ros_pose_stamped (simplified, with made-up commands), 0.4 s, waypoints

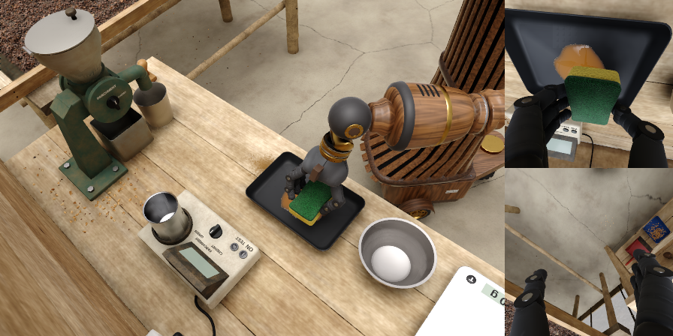R 700 -235 174, 0 0 -100, 0 100 0, 126, tips 0 -75 145, 23 74 147, 0 74 147, -23 74 147. L 539 590 87, 30 14 -94, -70 70 -12, 55, tips 0 38 145, 23 -35 147, 0 -35 147, -23 -34 147. Camera 598 1013 841, 7 -57 -82, -99 4 -12
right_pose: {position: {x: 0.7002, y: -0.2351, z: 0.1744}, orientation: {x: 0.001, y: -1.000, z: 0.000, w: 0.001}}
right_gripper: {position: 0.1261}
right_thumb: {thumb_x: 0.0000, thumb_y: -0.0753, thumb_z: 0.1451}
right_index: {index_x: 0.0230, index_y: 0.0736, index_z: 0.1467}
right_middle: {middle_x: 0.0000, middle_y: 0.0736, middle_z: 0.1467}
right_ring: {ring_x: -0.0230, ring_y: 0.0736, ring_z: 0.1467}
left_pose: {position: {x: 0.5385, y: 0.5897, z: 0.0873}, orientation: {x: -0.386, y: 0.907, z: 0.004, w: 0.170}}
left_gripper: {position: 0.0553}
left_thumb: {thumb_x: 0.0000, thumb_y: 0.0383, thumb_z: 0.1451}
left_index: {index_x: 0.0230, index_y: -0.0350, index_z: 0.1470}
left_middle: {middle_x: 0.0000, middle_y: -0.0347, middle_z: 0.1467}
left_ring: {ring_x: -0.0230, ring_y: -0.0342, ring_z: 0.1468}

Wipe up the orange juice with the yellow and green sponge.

right_pose: {position: {x: 0.6997, y: -0.2355, z: 0.1746}, orientation: {x: 0.001, y: -1.000, z: 0.000, w: 0.000}}
left_pose: {position: {x: 0.5253, y: 0.5999, z: 0.0754}, orientation: {x: -0.378, y: 0.910, z: 0.003, w: 0.170}}
left_gripper: {position: 0.0407}
left_thumb: {thumb_x: 0.0000, thumb_y: 0.0361, thumb_z: 0.1445}
left_index: {index_x: 0.0230, index_y: -0.0340, index_z: 0.1468}
left_middle: {middle_x: 0.0000, middle_y: -0.0338, middle_z: 0.1468}
left_ring: {ring_x: -0.0230, ring_y: -0.0337, ring_z: 0.1467}
